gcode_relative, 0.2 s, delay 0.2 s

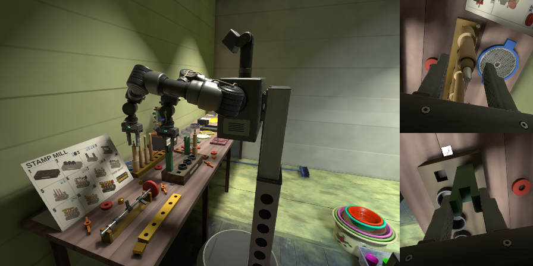R 418 125 197, 1 0 -100, 100 1 1, 33. L 630 155 204, 0 0 -100, 100 1 0, 45. Base. Camera -99 996 591, 34 -89 -29, -93 -36 1

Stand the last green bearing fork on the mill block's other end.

T1 G91 G1 X-0.2 Y0.1 Z1.5 A0.0 B0.0 C0.0 S21.0
T2 G91 G1 X-0.3 Y0.1 Z-11.2
